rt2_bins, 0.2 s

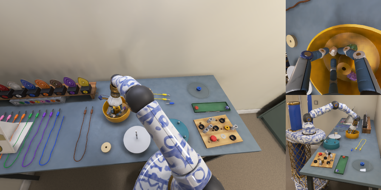R 326 492 33, -39 8 -92, 90 -18 -40, 29, tips 0 -21 147, 19 11 146, -22 13 147. Base. Head 19 52. Camera 11 175 753, 58 20 -79, 32 -95 0

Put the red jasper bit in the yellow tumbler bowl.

0 128 128 128 128 128 128 187 128 125 128 130 129 128 128 128 128 128 128 128 128 128
